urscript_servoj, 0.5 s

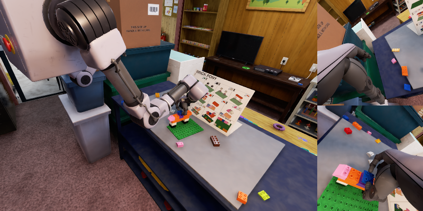R joints 20 7 84 39 -86 -59, 535 -228 109, -1 0 -100, 48 88 0, 15, tips 16 25 108, 23 65 110, 5 44 71, -11 40 63, -27 38 57. L joints 20 2 131 2 -114 1, 470 275 352, 0 0 -100, -100 0 0, 96, tips 15 12 123, 26 -105 124, 5 -106 125, -16 -106 122, -40 -102 103. Torso joints 700. Base. Camera -163 -605 642, 66 52 -53, 65 -76 5
servoj([0.3486, 0.1259, 1.4631, 0.6888, -1.4953, -1.0376]) # right
rq_move(215) # right
set_thumb([0.016, 0.025, 0.108]) # right
set_index([0.023, 0.065, 0.110]) # right
set_middle([0.005, 0.044, 0.071]) # right
set_ring([-0.011, 0.040, 0.063]) # right
set_little([-0.027, 0.038, 0.057]) # right
servoj([0.3569, 0.0264, 2.2801, 0.0277, -1.9908, 0.0188]) # left
rq_move(0) # left
set_thumb([0.015, 0.012, 0.123]) # left
set_index([0.026, -0.105, 0.124]) # left
set_middle([0.005, -0.106, 0.125]) # left
set_ring([-0.016, -0.106, 0.122]) # left
set_little([-0.040, -0.102, 0.103]) # left
set_torso([0.700])
set_base([0.000, 0.000, 0.0000])

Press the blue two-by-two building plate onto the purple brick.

servoj([0.3403, 0.1177, 1.4555, 0.6709, -1.4703, -1.0428]) # right
rq_move(221) # right
set_index([0.022, 0.064, 0.109]) # right
set_base([0.000, 0.000, 0.0002])
